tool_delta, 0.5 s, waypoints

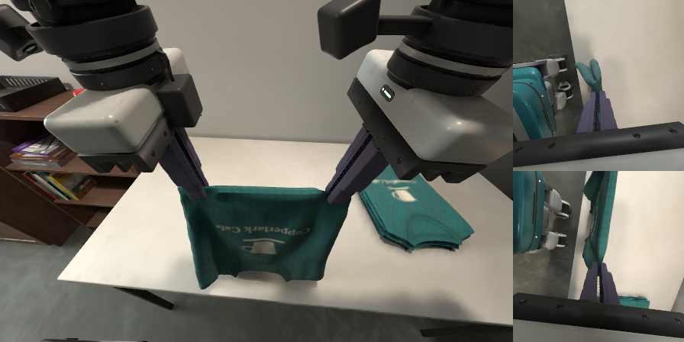R 122 204 162, -6 99 11, 3 -11 99, 6. L -91 204 170, 7 99 11, 4 -11 99, 6. Base. Camera 573, 0 70 71, 100 0 0

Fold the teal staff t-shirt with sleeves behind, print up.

R503509536503500502502 L508512535503500501501 B500500500
